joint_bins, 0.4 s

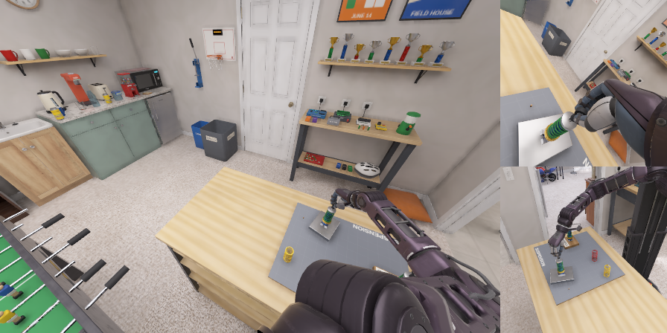R joints -49 44 54 88 60 -40 6, 214 -641 181, 13 -5 -99, 73 -67 13, 4, tips 13 30 104, 20 47 105, 6 47 104, -9 36 47, -18 35 43. Torso joints 894. Base. Head -42 38. Camera 113 -62 753, 58 -52 -62, -67 -74 0

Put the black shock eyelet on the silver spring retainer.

129 129 126 126 129 128 128 0 128 128 128 128 128 128 128 128 128 128 128 128 128 128 128 128 128 128 128 128 128
